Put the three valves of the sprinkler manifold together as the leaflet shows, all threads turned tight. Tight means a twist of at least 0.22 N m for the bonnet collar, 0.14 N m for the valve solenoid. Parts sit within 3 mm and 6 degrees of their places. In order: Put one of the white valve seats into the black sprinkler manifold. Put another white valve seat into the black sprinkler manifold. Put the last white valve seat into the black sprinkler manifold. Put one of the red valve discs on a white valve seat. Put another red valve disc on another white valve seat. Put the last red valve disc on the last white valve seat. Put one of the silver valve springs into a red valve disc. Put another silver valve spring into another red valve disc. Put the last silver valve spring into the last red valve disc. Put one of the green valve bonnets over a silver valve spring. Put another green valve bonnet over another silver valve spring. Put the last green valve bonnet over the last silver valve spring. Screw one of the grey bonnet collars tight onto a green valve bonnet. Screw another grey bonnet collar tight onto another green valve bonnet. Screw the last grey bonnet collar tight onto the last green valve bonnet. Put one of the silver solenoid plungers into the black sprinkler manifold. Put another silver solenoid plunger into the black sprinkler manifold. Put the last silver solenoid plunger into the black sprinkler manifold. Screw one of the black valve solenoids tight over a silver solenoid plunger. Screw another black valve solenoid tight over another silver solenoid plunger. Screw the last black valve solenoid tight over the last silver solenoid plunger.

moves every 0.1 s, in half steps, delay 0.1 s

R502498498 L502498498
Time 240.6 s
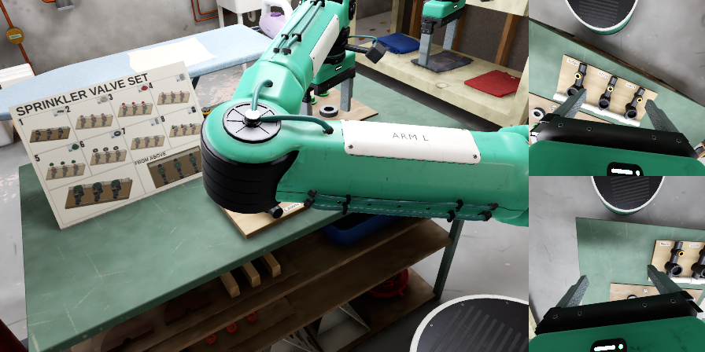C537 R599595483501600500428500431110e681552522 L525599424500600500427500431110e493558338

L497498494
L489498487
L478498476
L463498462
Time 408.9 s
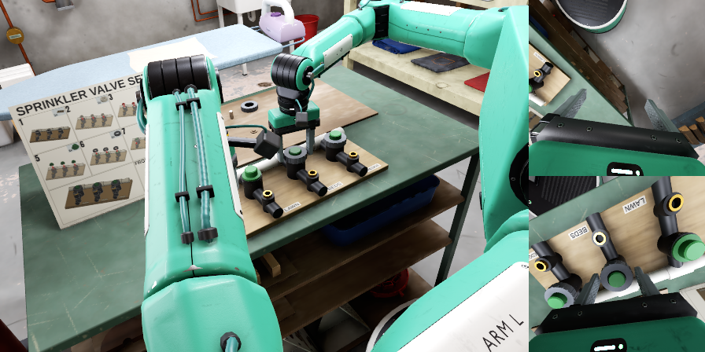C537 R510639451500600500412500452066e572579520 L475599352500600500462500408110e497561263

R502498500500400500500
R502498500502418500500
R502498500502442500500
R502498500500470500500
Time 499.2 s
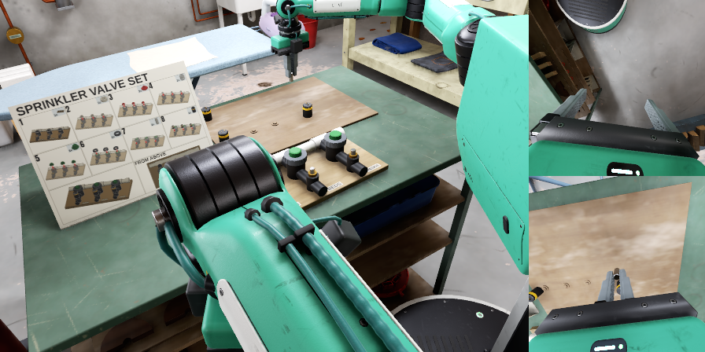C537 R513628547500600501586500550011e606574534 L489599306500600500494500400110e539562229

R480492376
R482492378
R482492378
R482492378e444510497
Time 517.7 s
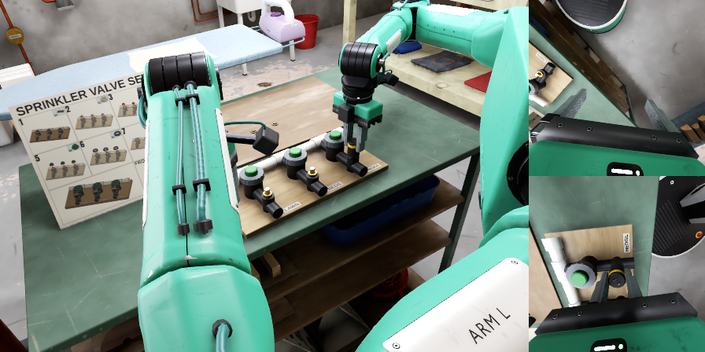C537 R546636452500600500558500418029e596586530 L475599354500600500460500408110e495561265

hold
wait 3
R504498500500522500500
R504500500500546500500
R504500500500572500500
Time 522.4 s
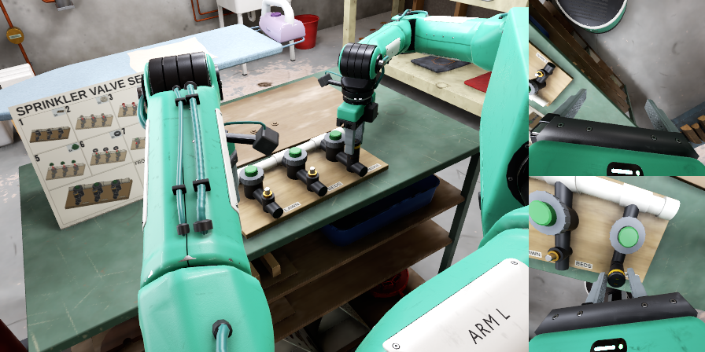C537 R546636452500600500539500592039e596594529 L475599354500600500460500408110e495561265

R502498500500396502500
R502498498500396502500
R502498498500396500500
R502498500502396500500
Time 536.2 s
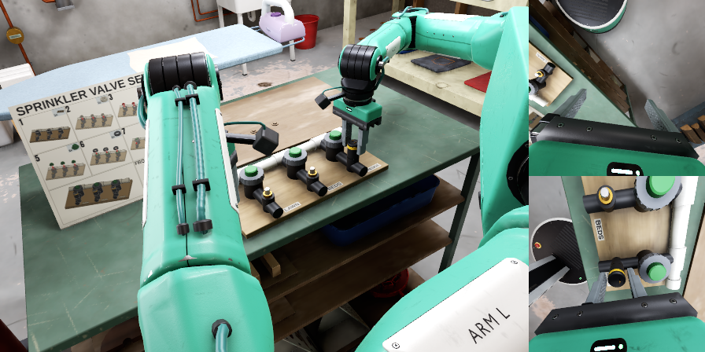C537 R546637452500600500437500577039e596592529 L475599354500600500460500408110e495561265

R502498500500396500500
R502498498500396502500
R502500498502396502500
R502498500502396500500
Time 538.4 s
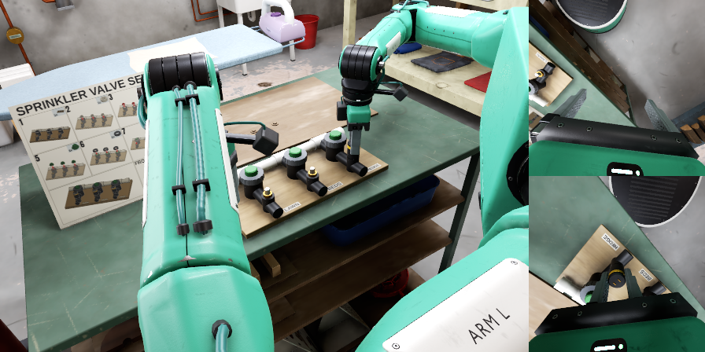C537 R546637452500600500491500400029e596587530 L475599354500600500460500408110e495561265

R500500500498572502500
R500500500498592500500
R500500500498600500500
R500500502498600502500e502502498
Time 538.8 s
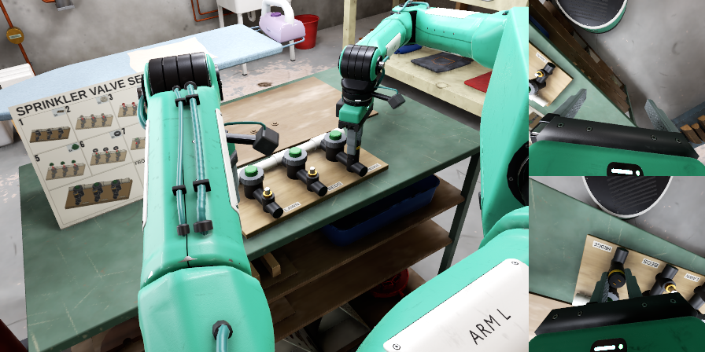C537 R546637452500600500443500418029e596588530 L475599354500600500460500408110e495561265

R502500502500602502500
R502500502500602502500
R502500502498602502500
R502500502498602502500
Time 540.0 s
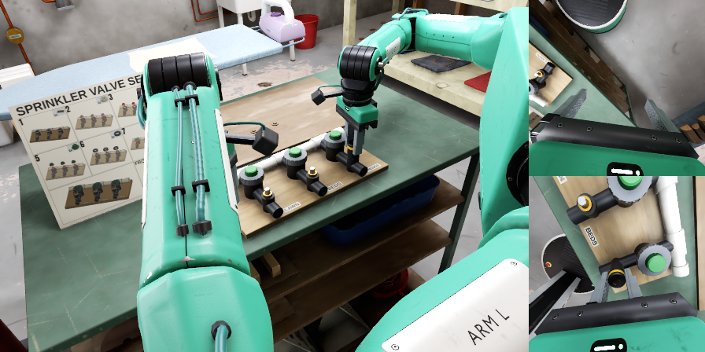C537 R546637452500600500488500599029e596593529 L475599354500600500460500408110e495562265

R504500500498600500500
R504500500498598500500
R504500500498580500500
R504500500498560500500
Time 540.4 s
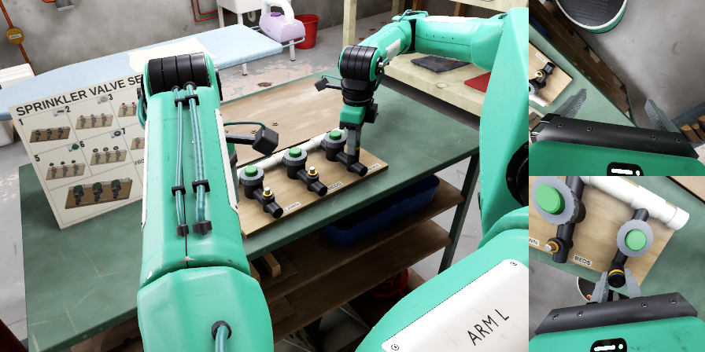C537 R546637452500600500551500586029e596594529 L475599354500600500460500408110e495562265

R504500500498544500500
R504498500498536500500e500496498
R504498500498534500500
R502498500500534500500
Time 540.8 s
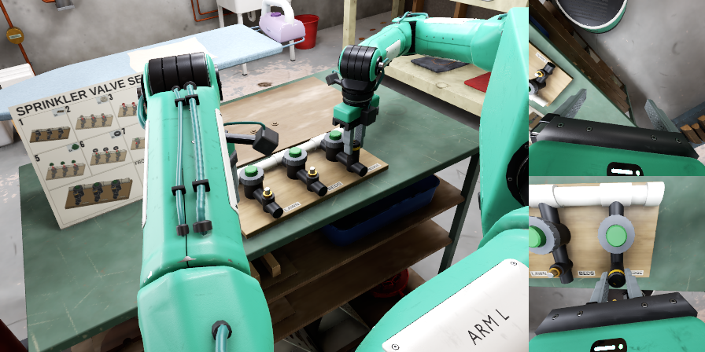C537 R546637452500600500578500562029e596595529 L475599354500600500460500408110e495561265

R502498500500534500500
R502500502500532500500
R502500502500524500500
R502500500500516500500
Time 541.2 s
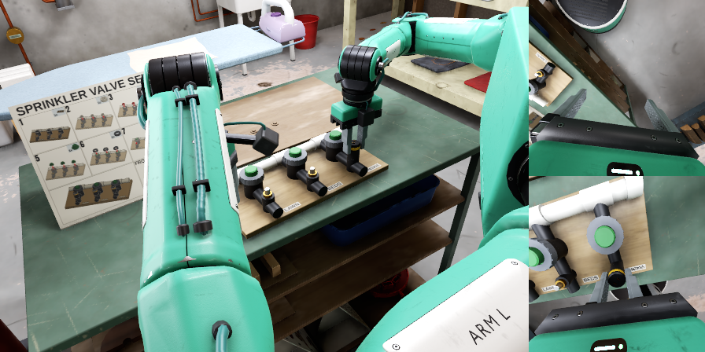C537 R546637452500600500591500542030e596595529 L475599354500600500460500408110e495561265

R502500500498512502500
R502500500500512502500
R502500500500512500500
R502500500500512500500
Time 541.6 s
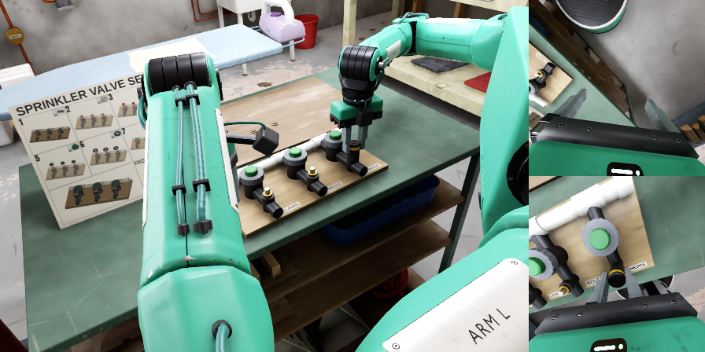C537 R546637452500600500595500532030e597596529 L475599354500600500460500408110e495561265

hold
hold
R502500498500514500500
R502500498498526500500
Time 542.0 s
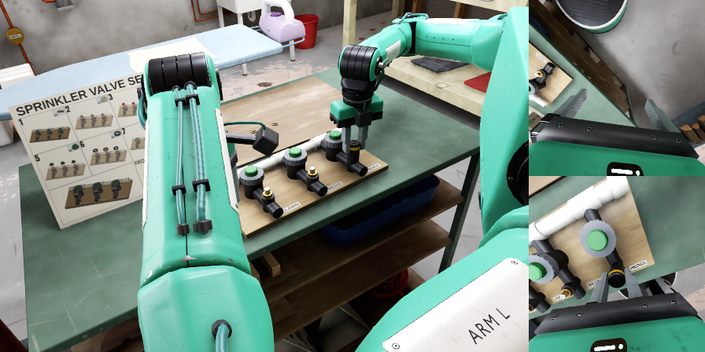C537 R546637452500600500596500527029e596596528 L475599354500600500460500408110e495561265

R502500500498520500500
hold
hold
R502500500500502502516
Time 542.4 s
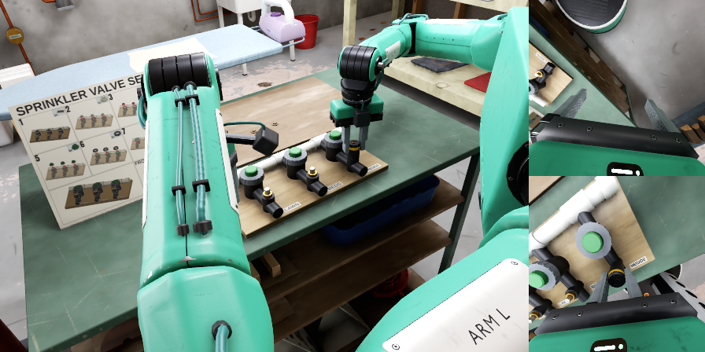C537 R546637452500600500599500516029e597596528 L475599354500600500460500408110e495561265

hold
hold
R502498500
R502494500
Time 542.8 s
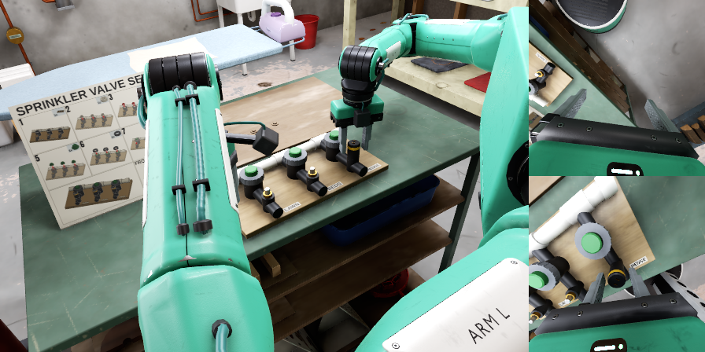C537 R546638452500600500599500516045e597597529 L475599354500600500460500408110e495561265

R502484500500496500500
R502472504500490500500
R506458519500482500500
R511450537502474500500
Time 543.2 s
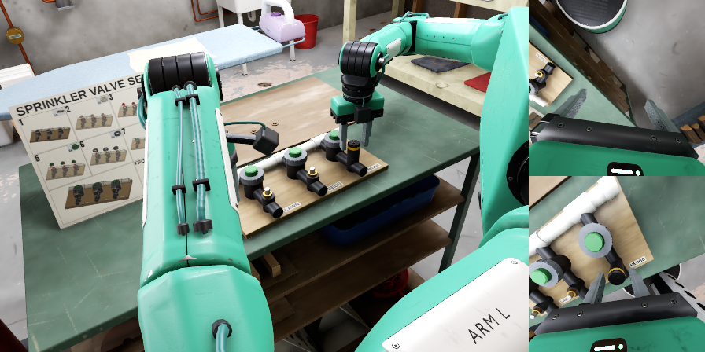C537 R546634453500600500598500519045e597595529 L475599354500600500460500408110e495561265

R516456564502468500500
R520470586500464500500
R524488603500462500500
R527500613500462500500e621474514
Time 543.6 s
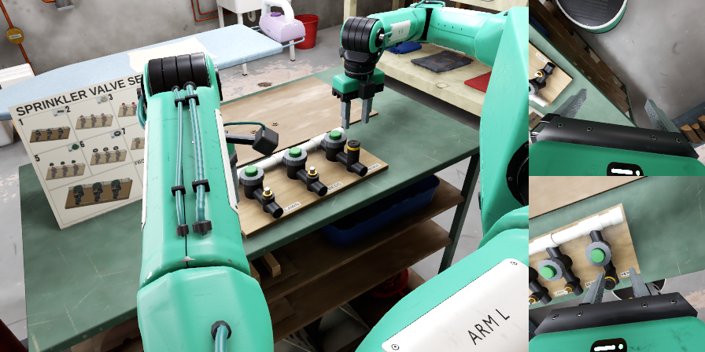C537 R549625469500600500589501545045e617587534 L475599354500600500460500408110e495561265

R527506617500462500500e616472505
R525508617502460500500e606474500
R525510615502460500500
R525510615502462500500
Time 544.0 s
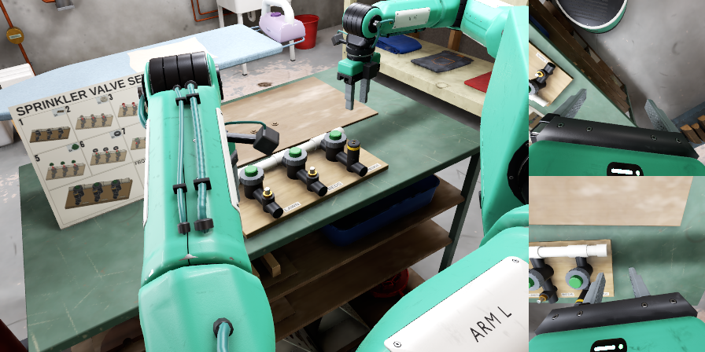C537 R554627491500600499575500566045e636582535 L475599354500600500460500408110e495561265

R527512615502462500500
R527512615502462502500
R525510617502460502500
R525510617502460500503
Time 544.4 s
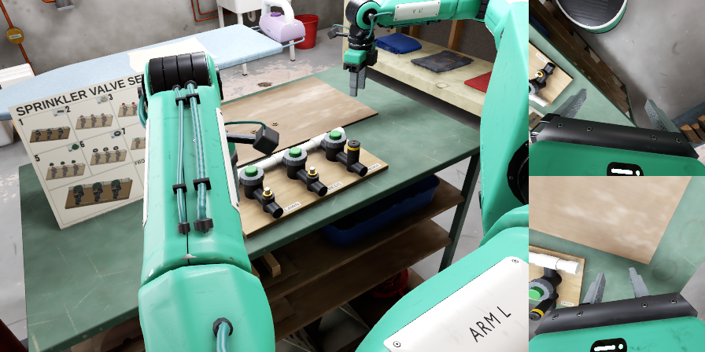C537 R560630517500600499553501585045e652578532 L475599354500600500460500408110e495561265

R525510615502462500500
R525512615502462500500
R525510615502460500500
R525510613502460500500
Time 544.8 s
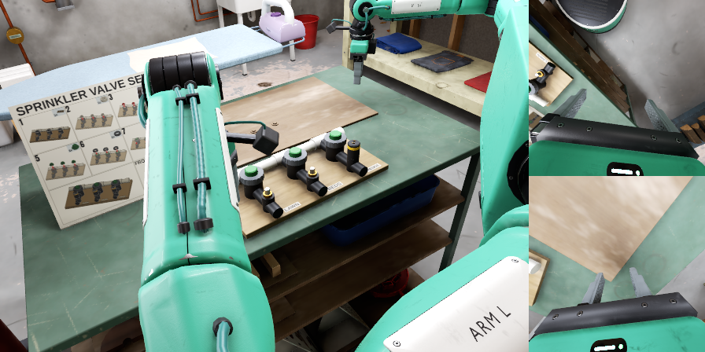C537 R566633543500600499526501597048e658576530 L475599354500600500460500408110e495561265

R525512613502462500500
R523512613502462500500
R523510613502460500500
R523510613504460500500
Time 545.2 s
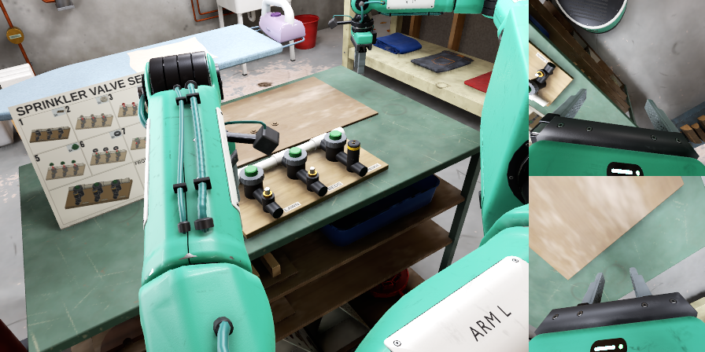C537 R572635568500600499497501600048e656577531 L475599354500600500460500408110e495561265

R523512615504462500500
R522512611502462500500e445516513
R519510598502464500500
R516504586502470500500
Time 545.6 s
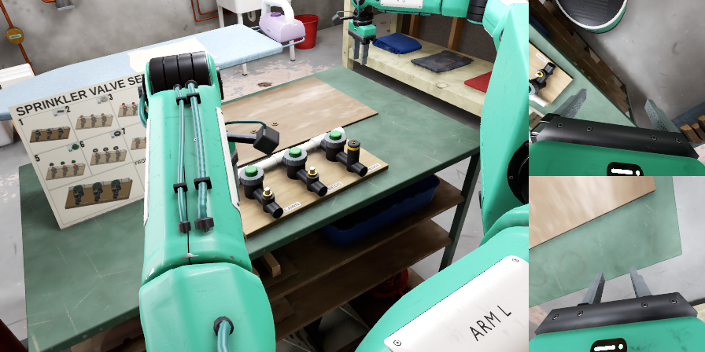C537 R577639594500600499468501595048e648580533 L475599354500600500460500408110e495561265

R510504559502478500500
R505502533502486500500
R501498514
hold
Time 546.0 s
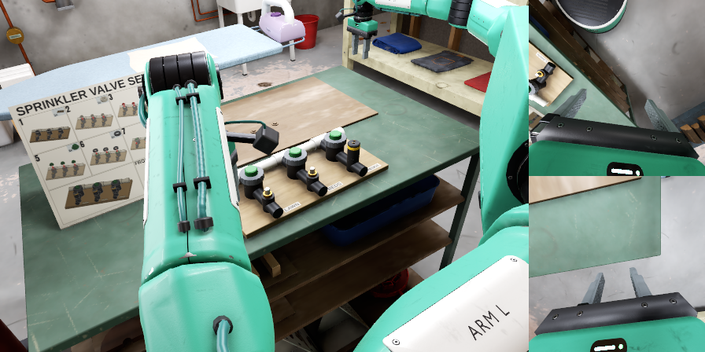C537 R581640608499600499452501588048e637583534 L475599354500600500460500408110e495561265

hold
hold
hold
hold
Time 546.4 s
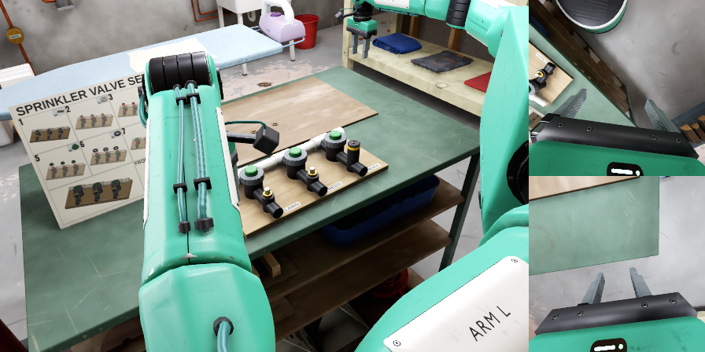C537 R580640609500600499452500588048e636583534 L475599354500600500460500408110e495561265

R498496496
hold
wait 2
B500500503
B500500512
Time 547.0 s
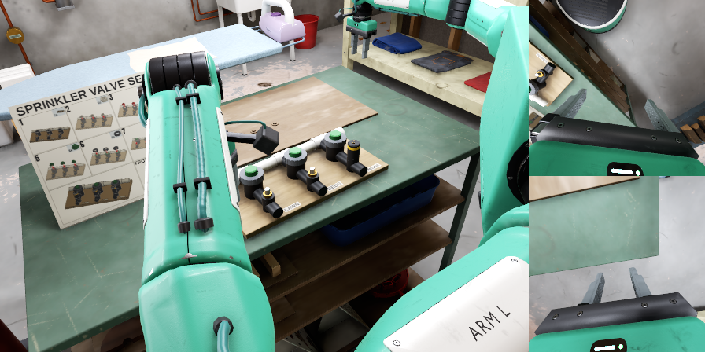C537 R580640609500600499452500588048e636583534 L475599354500600500460500408110e495561265

B500500524
R498496496 B500500536
B500500548
B500500558
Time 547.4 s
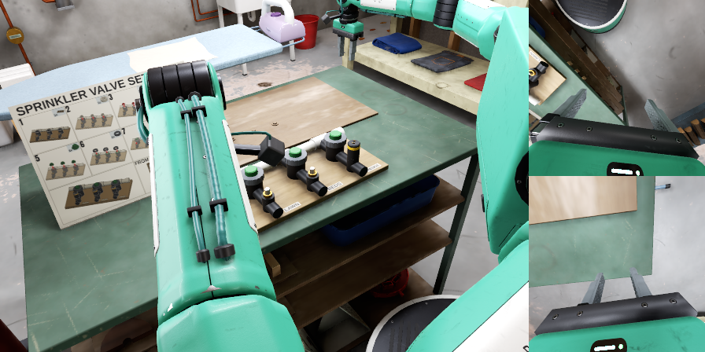C537 R564640605500600499446500584048e625583535 L476599345500600500467500406110e502561256

B500500565
B500500570
B500500574
B500500576
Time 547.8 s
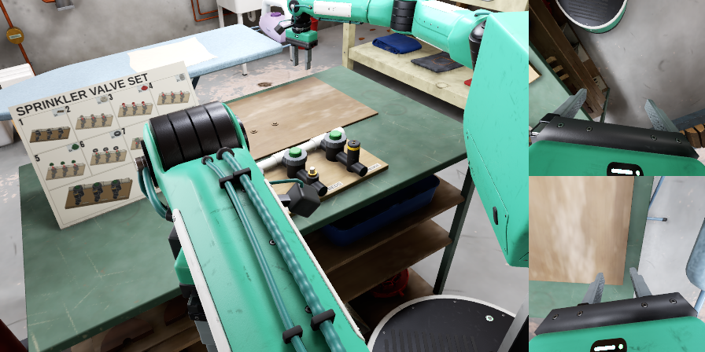C537 R513640588500600499428500570048e584583532 L486599314500600500488500401110e535561231

B500500574
B500500571
B500500565
B500500557
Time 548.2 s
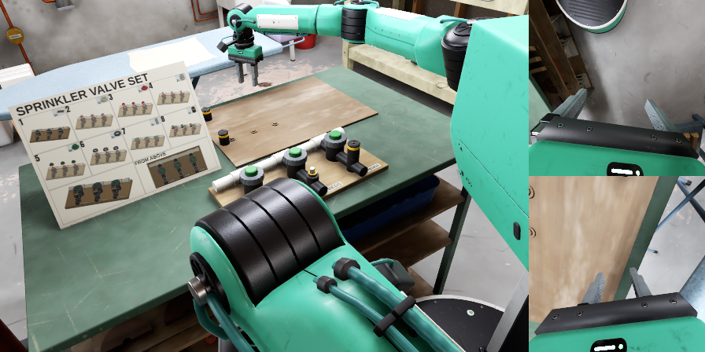C537 R468640559500600499415500552048e550583521 L501599286500600500511500401110e567561217

B500500547
B500500537
B500500524
B500500511
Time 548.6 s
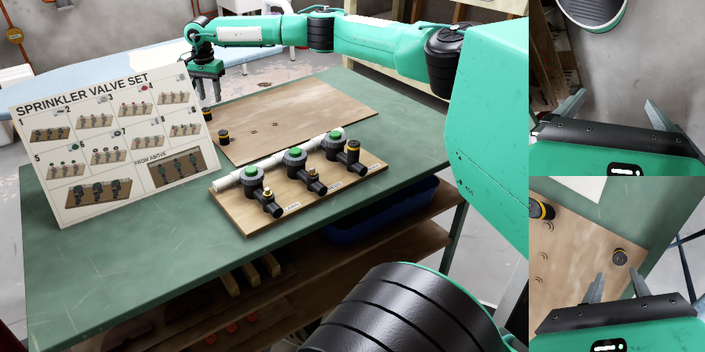C537 R446640539500600499409500542048e535583513 L513599272500600500523500403110e582561212

hold
hold
hold
hold
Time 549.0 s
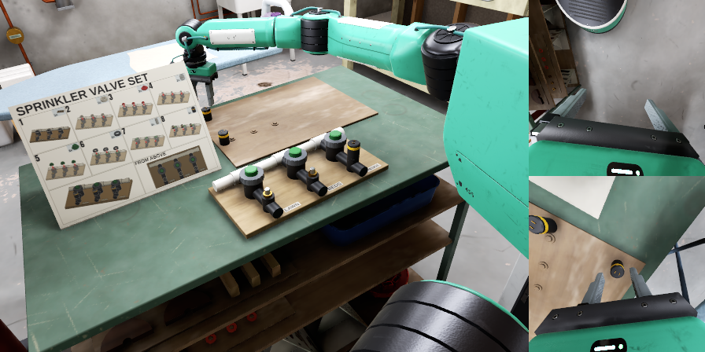C537 R442640536500600499408500540048e532583512 L515599271500600500525500403110e585561212

R502502500
R504508502
R506518503
R506526505
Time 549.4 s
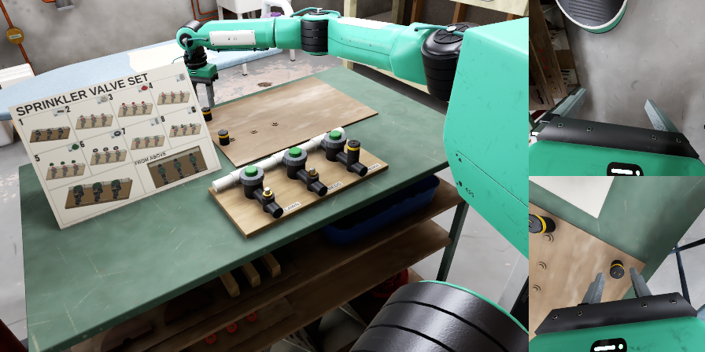C537 R443642536500600499408500540048e533583512 L515599270500600500525500403110e585561212

R504530504502500500500
R504528502
R504520500
R502512500
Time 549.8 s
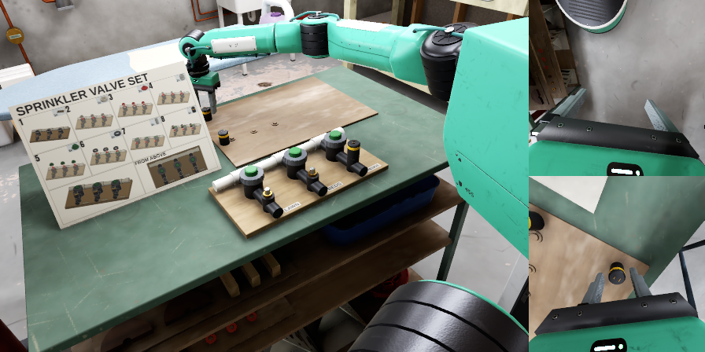C537 R443649537500600500408500540048e532585512 L515599271500600500525500403110e585561212

hold
hold
R504496498500500500473
hold
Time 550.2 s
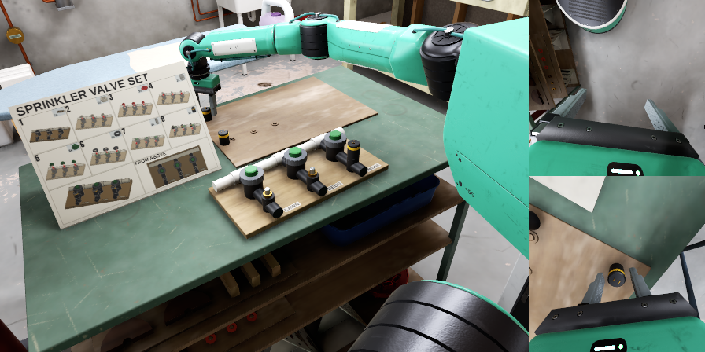C537 R443650537500600500408500540048e532585511 L515599271500600500525500403110e585561212

hold
hold
hold
hold
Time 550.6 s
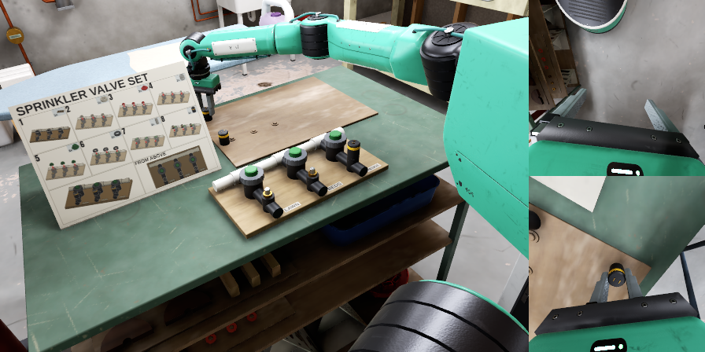C537 R443650537500600500408500540029e532585511 L515599271500600500525500403110e585561212

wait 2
R502488498500492500500
R502476498500482500500
R502456500500464502500
R502436500500450502500
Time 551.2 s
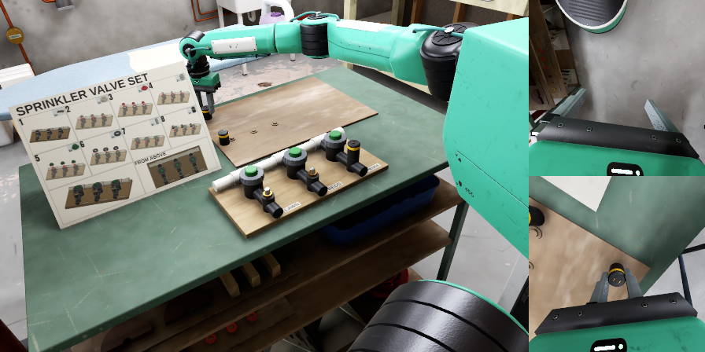C537 R443648537500600500406500534029e532585512 L515599271500600500525500403110e585561212

R502420498502436500500
R502414496502428500500
R502420498502434500500
R504432498500444500500
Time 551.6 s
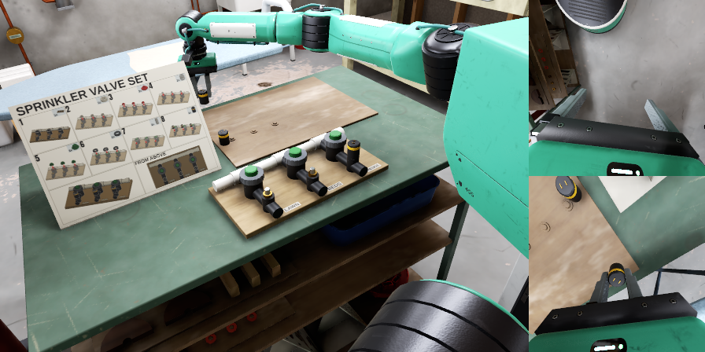C537 R443632537500600500401500488029e533581513 L515599270500600500525500403110e585561212

R502452498500458500500
R502470498500474500500
R502484498
R502492498500498500500
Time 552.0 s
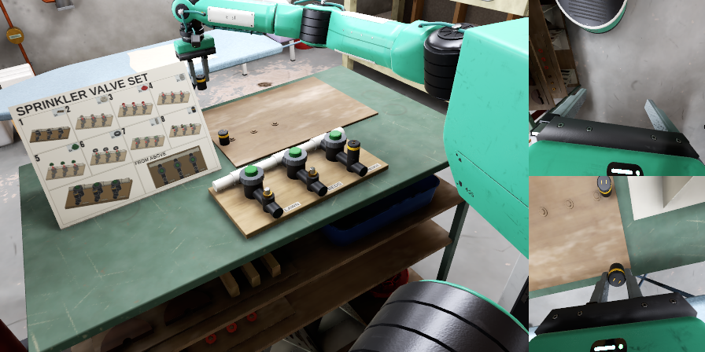C537 R443622537500600500410500456029e532578512 L515599271500600500525500403110e585561212

hold
hold
B500500498
B500500489
B500500476
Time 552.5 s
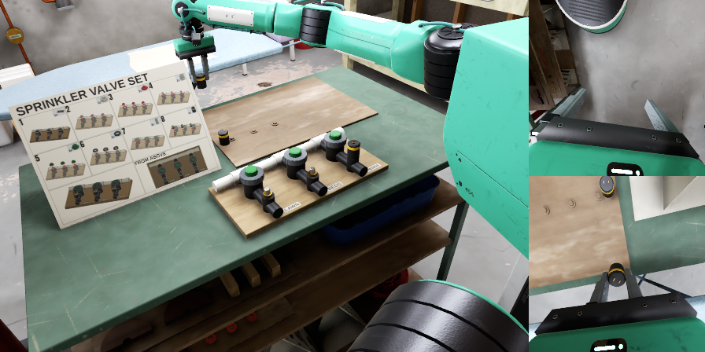C537 R444621538500600500410500456029e533578512 L514599271500600500524500403110e585561212

R504498502500500500500 B500500463
B500500453
B500500443
B500500435
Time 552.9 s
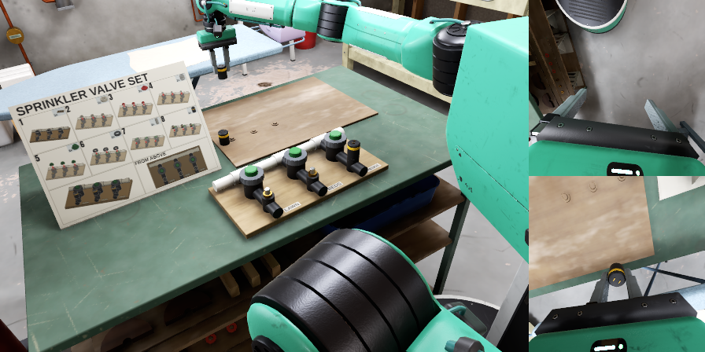C537 R462621555500600500406500465029e548578520 L504599282500600500514500401110e568561216

R502496498 B500500429
B500500426
B500500424
B500500425
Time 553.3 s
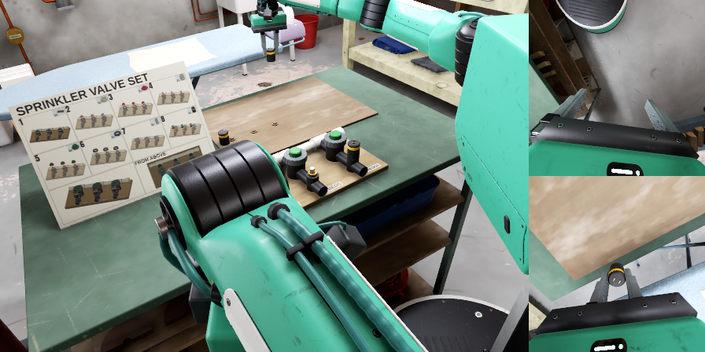C537 R504621584500600500401500486029e581578532 L488599308500600500493500400110e537561230

B500500429
B500500435
B500500442
B500500451
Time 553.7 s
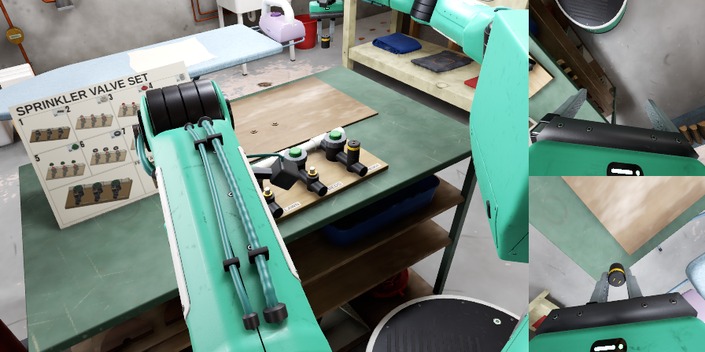C537 R553621603500600500400500508029e616578536 L478599337500600500472500404110e509561251

B500500463
B500500475
B500500488
hold
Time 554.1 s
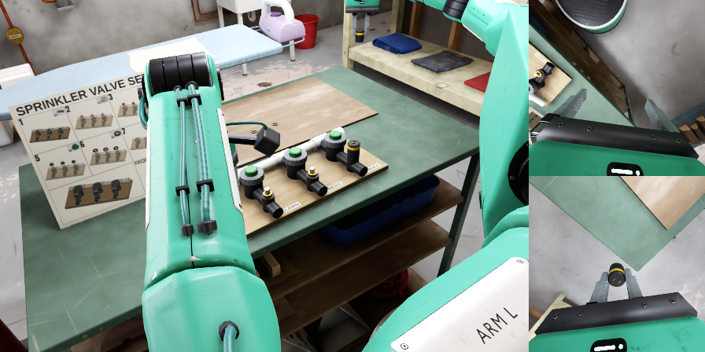C537 R582621610500600500402500520029e637578535 L475599355500600500460500408110e494561265

hold
R498496484500496500500
R491498469500488500500
R483496444500480500500
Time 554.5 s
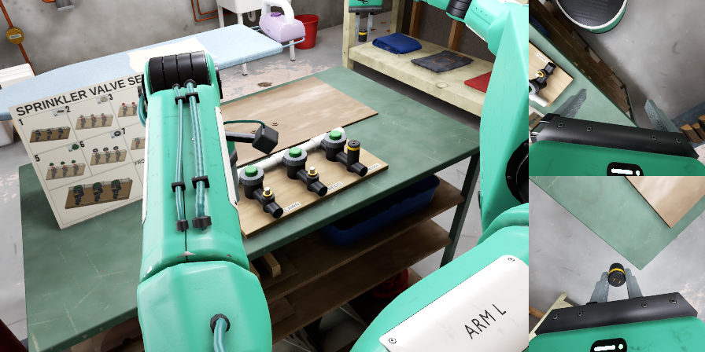C537 R582621608500600500402500519029e638578535 L475599355500600500460500408110e494561265

R473494421500470500500
R466496398500462500500
R461496386500458502500
R459496382498456502500
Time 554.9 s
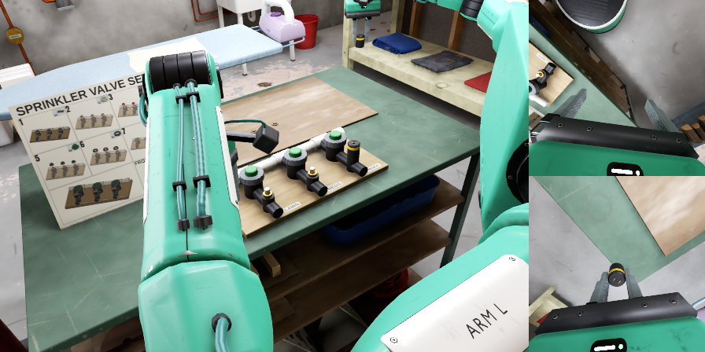C537 R575621589500600501400500493029e649577533 L475599355500600500460500408110e495561265

R459496382498456500500
R459498380498456500500
R459498380498456500500
R459496380498454500500
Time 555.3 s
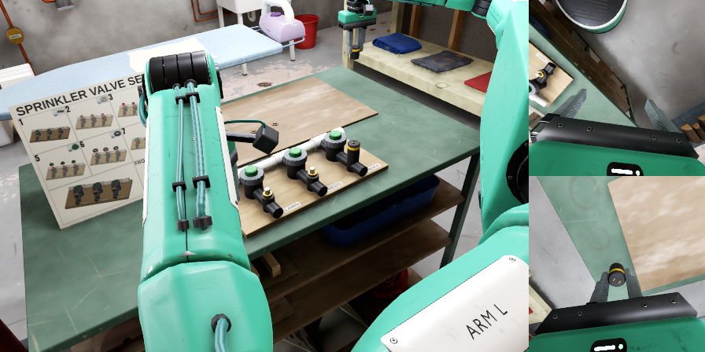C537 R567621567500600500407500465029e652577532 L475599355500600500460500408110e494561265

R457496381500454500500
R457496381500456500500
R457496379500456500500e461504510
R457498379498454500500e451504509
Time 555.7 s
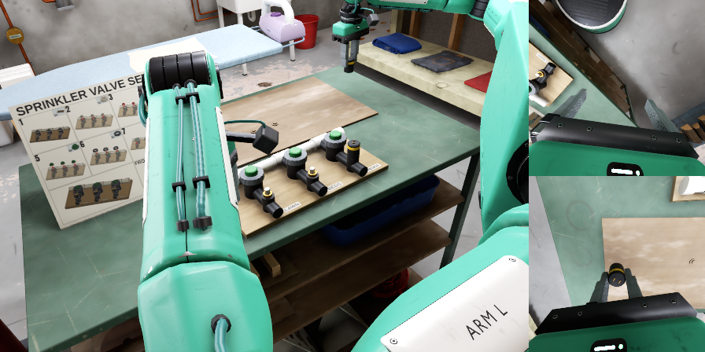C537 R556621538500600500426500432029e647578533 L475599355500600500460500408110e494562265

R457496381498454500500e443516509
R459498382500456500500e431520507
R459498382500456500500e423518507
R459498382500456500500e413516504
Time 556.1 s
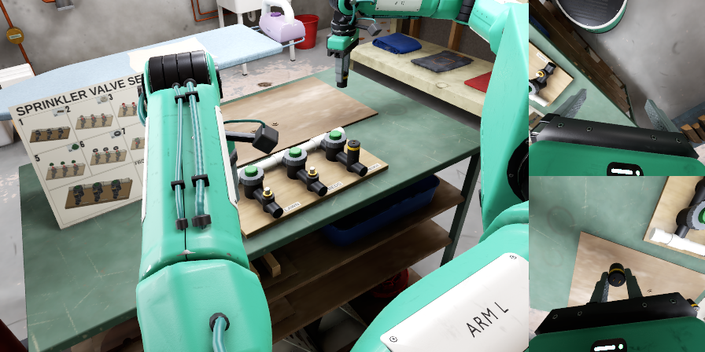C537 R547621512500600501454501411029e633581535 L475599355500600500460500408110e494561265

R459496382500456500500e404518499
R459496382500456500500e398518494
R459498384498456500500e393516488
R461498382498456500500e387514479
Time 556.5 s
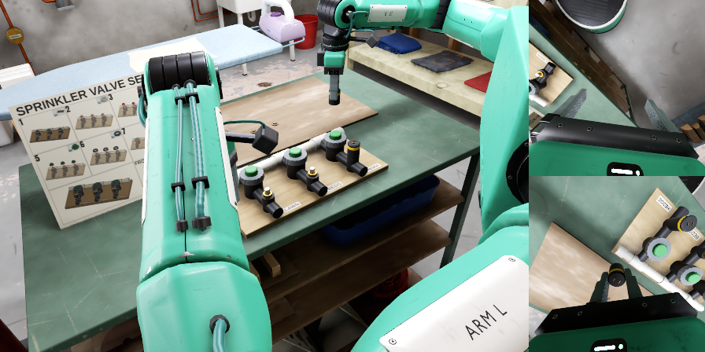C537 R537621487500600501486501401029e611585534 L475599355500600500460500408110e494561265

R461498384500456500500e384514471
R461498382500454502500e385492465
R461500382500456502500e387482459
R461502386500456500500e388494449
